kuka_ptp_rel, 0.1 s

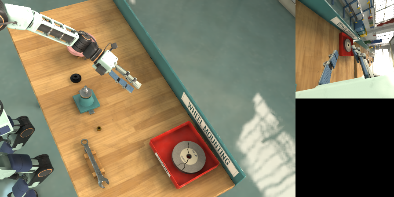R joints -8 21 -17 112 -88 39 36, 598 -256 193, 47 -75 -47, 19 -43 88, 55. Torso joints 283. Camera 108 -882 1324, 38 40 -83, 84 -53 13

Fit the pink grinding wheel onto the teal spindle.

PTP_REL {A1 -2.48, A2 -1.32, A3 0.90, A4 2.58, A5 -1.45, A6 2.73, A7 2.77}
